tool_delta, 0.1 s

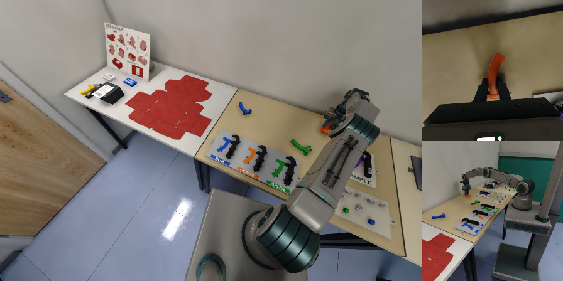R 667 712 563, 4 100 3, 85 -2 -52, 21. Base. Camera 1563, 0 84 55, 100 0 0

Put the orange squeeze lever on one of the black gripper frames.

R482487460500499482479 B500500500
